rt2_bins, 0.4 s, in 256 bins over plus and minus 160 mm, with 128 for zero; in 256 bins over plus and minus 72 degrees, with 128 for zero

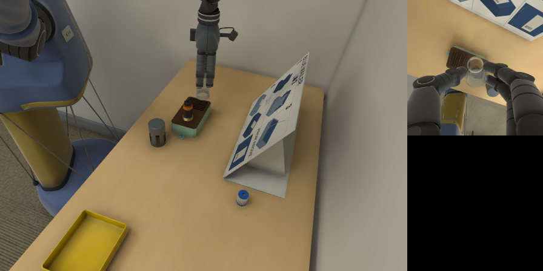R 638 -362 212, -1 0 -100, -14 -99 0, 34, tips 0 -28 176, 15 25 177, -15 31 178. Base. Camera 524 -1115 686, 12 71 -69, 99 -12 5

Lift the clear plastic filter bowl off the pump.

0 170 123 89 128 128 51 224 128 128 128 128 128 128 128 127 128 128 128 128
